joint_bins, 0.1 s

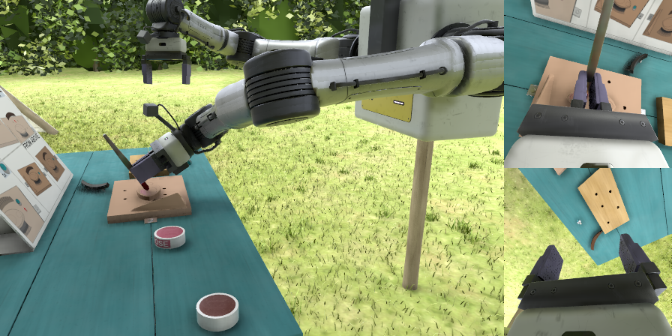R joints 91 51 -73 94 -85 101 -24, 555 -296 238, 6 13 -99, 92 -38 1, 94. L joints 87 8 -108 89 -154 80 105, 636 -24 70, 86 11 -50, 11 -99 -2, 9. Torso joints 253. Base. Camera 601 846 330, -22 -93 -29, -97 24 -1

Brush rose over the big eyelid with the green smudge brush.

128 128 128 128 128 128 128 255 127 125 129 125 128 128 127 0 128 128 128 128
